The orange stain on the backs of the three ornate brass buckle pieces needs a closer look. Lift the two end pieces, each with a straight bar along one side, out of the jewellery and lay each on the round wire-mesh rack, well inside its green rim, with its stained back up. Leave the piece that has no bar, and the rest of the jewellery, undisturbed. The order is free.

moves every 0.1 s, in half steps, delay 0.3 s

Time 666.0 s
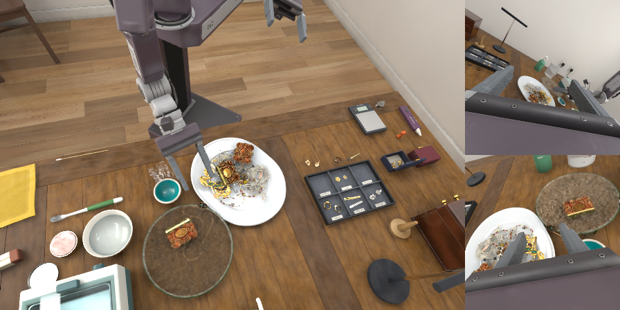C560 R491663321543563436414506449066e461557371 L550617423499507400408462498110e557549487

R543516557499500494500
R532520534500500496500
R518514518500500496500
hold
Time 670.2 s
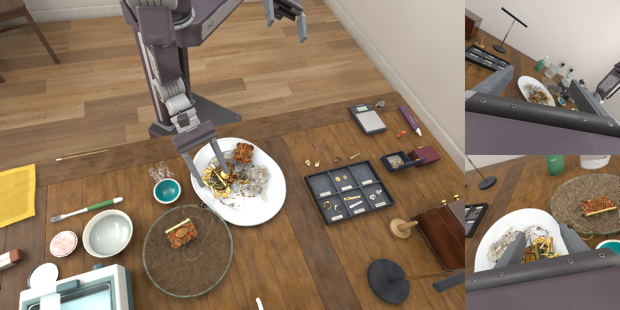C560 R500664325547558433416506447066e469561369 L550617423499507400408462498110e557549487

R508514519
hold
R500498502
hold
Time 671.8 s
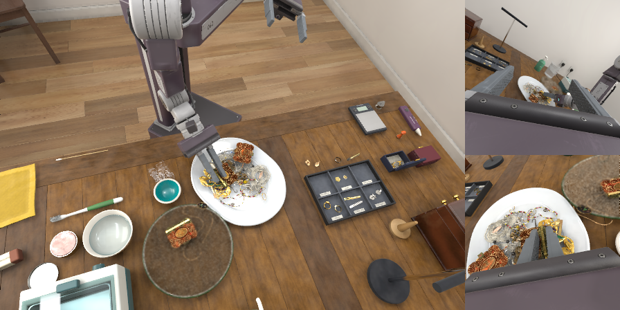C560 R505677329551559438421505439016e470573365 L550617423499507400408462498110e557549487

R500498502500500500484
hold
hold
hold
R498496502
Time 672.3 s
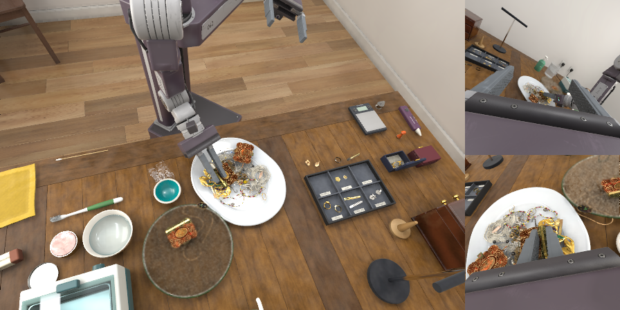C560 R505677329551559438421505439016e470574365 L550617423499507400408462498110e557549487

hold
hold
hold
R498480496
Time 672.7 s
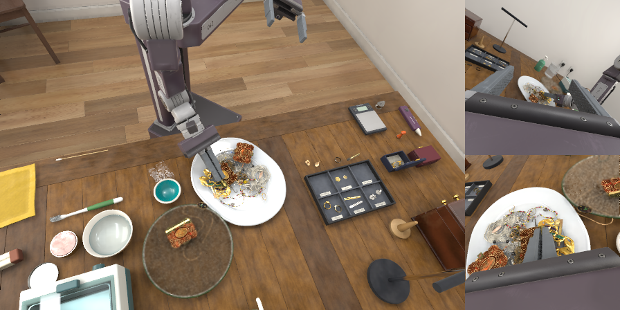C560 R505677329551559438421505439003e470574365 L550617423499507400408462498110e557549487

R494462487
R488450463498504500500
R480448438496508498500
R474458415496510498500
R470468401494510501500
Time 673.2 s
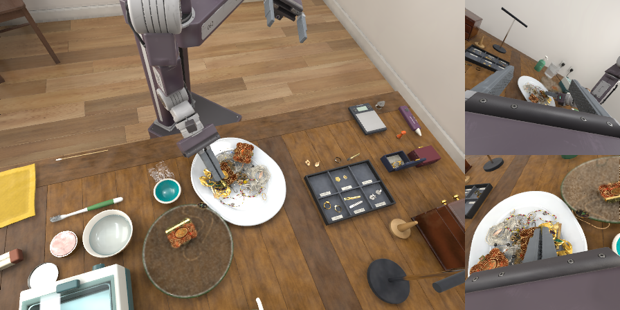C560 R504674327551559438421505439003e469570366 L550617423499507400408462498110e557549487

R469480395494512501500
R467486393494512501500
R467494393494512501500
R467500395494512501500
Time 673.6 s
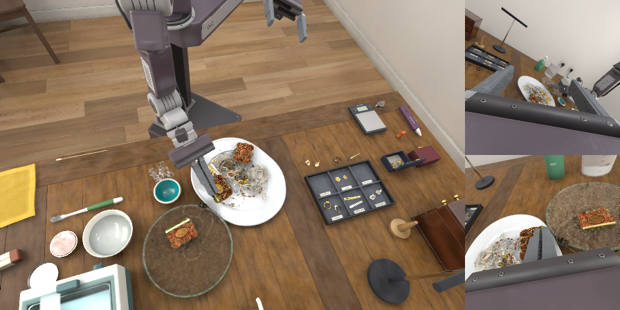C560 R499665310548557433417503444003e466563368 L550617423499507400408462498110e557549487

R468506399496512500500
R471510407496510498500
R477516426494508499500
R482522448496508500500
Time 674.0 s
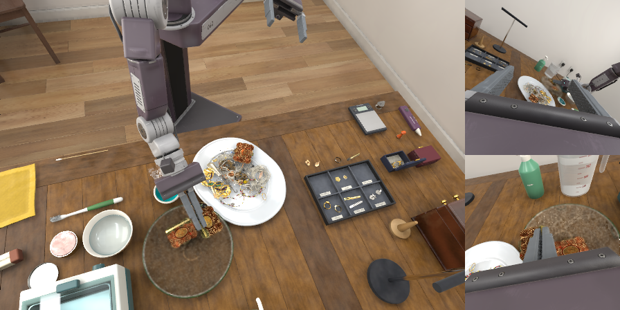C560 R492664287542555428413501450003e463570365 L550617423499507400408462498110e557549487

R491514473
R497504494498502500500
hold
hold
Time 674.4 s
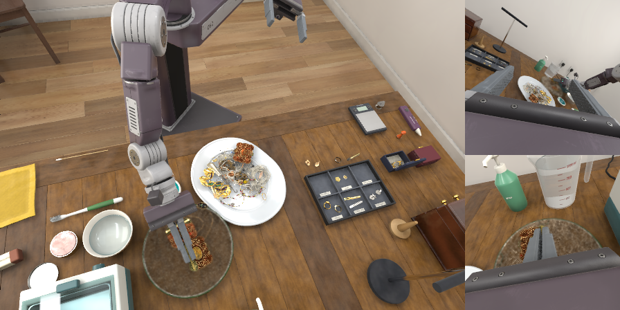C560 R487668270538553424410500456003e461583363 L550617423499507400408462498110e557549487

hold
hold
R500510502
R500522502
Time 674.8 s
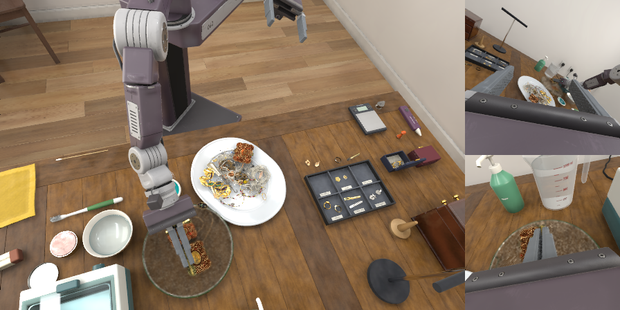C560 R486669269537553423410500456003e462584363 L550617423499507400408462498110e558549487

R500522502
R500516504
R500508504
R498502502500500500514
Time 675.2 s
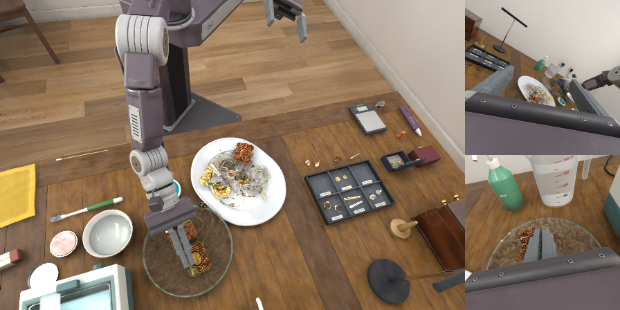C560 R486672269537553424410500456003e462587362 L550617423499507400408462498110e558549487

R498498502
hold
hold
hold
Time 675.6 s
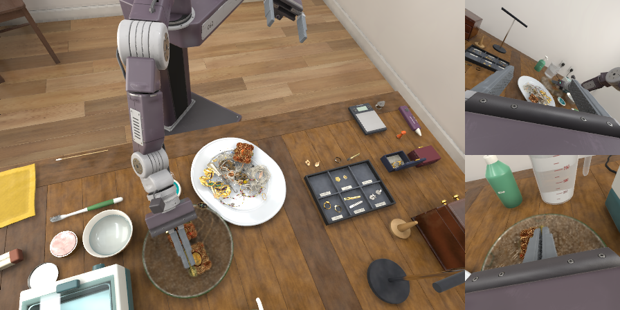C560 R486674269537553424410500456003e462590362 L550617423499507400408462498110e557549487

hold
R497480510
R492464519
R482452536
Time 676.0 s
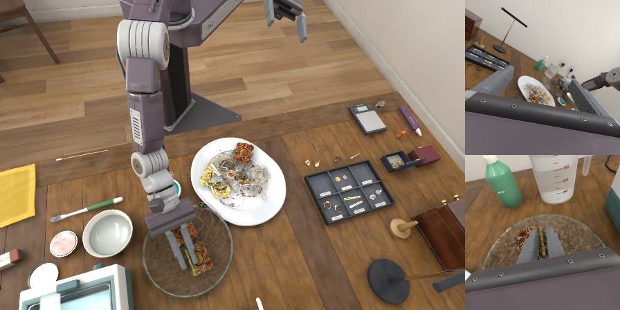C560 R486674269537553424410500456017e462590362 L550617423499507400408462498110e558549487

R474450551500500500540
R469452564500498500540
R466454571500498500540
R463456575500500500540
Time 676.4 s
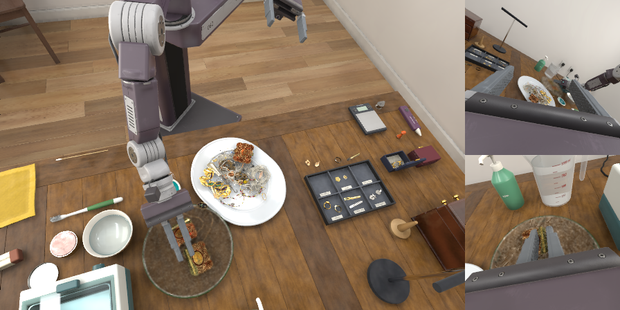C560 R484667274537553423410500457017e460581363 L550617423499507400408462498110e558549487

R463458575500500500540
R471464564500498498540
R481472547500498498516
R491484523
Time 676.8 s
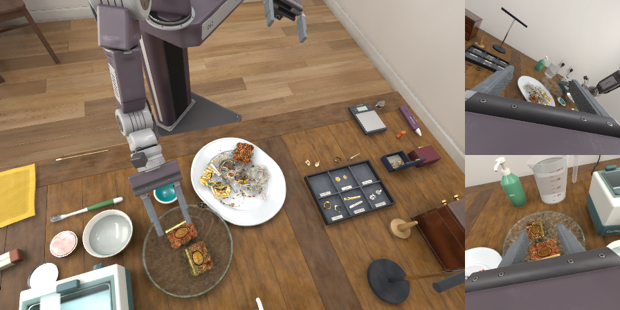C560 R476658289536553423410499457069e455565367 L550617423499507400408462498110e558549487

hold
R500498502
hold
hold
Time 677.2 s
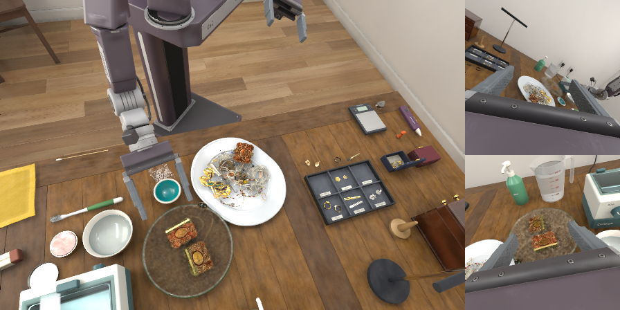C560 R473653297537552423410500456100e451557371 L550617423499507400408462498110e557549487

hold
hold
hold
hold
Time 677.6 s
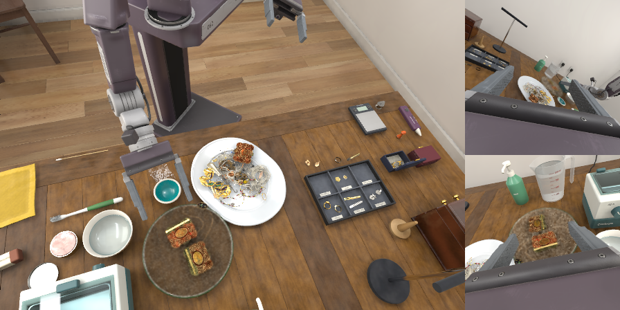C560 R473653297537553424410500456100e451557371 L550617423499507400408462498110e557549487

hold
hold
hold
hold
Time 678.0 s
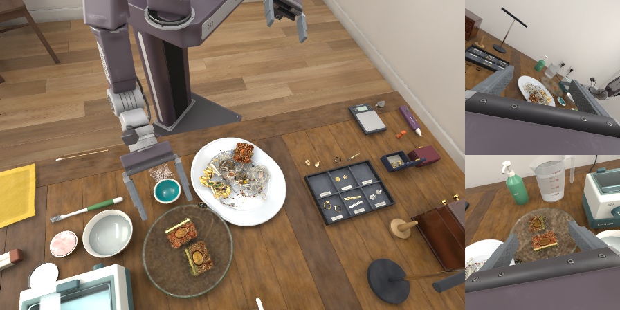C560 R473653297537553424410500456100e451557371 L550617423499507400408462498110e557549487

done
